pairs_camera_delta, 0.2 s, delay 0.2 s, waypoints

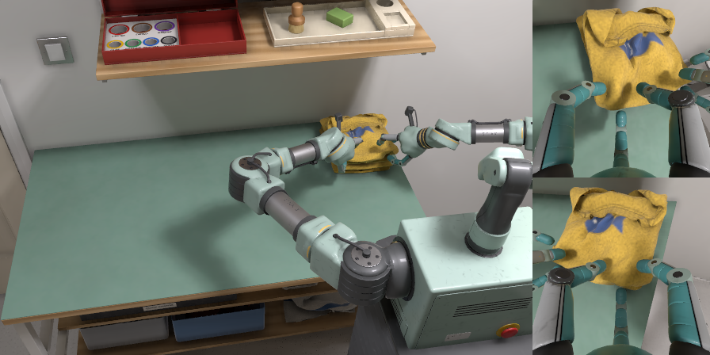R 379 -96 1685, -47 9 88, 85 33 42, 51, tips 0 -33 147, 29 17 146, -29 17 146. L 238 -80 1670, 27 3 96, 84 -49 -22, 51, tips 0 33 147, 29 -16 146, -29 -17 146. Base. Camera 1993, 1 -71 -70

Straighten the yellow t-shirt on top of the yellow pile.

R: position x=+1 y=+4 z=-8 grip=+1 thumb thumb_x=+0 thumb_y=-1 thumb_z=+0 index index_x=+0 index_y=+0 index_z=+0 middle middle_x=-1 middle_y=+1 middle_z=+0 | L: position x=+1 y=+4 z=-8 rotation rx=+0.7 ry=-0.2 rz=+0.3 grip=+1 index index_x=+0 index_y=+0 index_z=+0 middle middle_x=+0 middle_y=+0 middle_z=+0 | base forward=+0 left=+0 turn_left=+0.0
